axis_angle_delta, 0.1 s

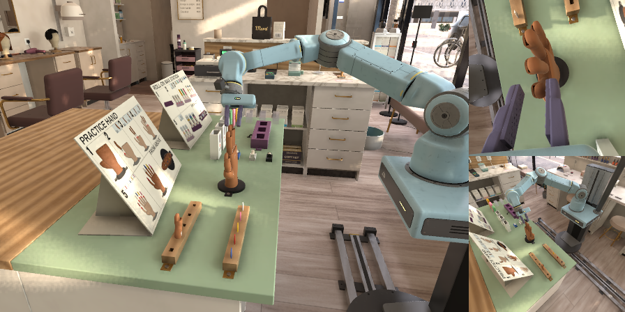R 662 -51 217, -1 57 -82, 100 0 -1, 26. Base. Camera 495 876 514, 14 -91 -40, -99 -16 0

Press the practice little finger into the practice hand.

position: 0.4 1.5 2.5; rotation: -0.34 -0.42 0.84 0.1
base: 0.0 0.0 0.0
